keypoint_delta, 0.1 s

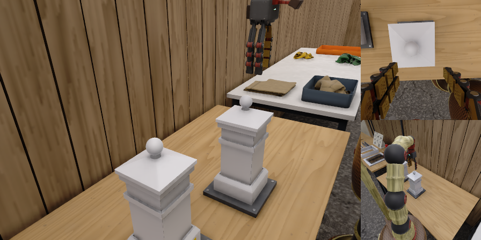R 227 186 765, 0 100 0, 60 0 80, 80. Base. Camera 1388, -2 42 91, 100 5 0

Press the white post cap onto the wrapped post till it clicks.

done
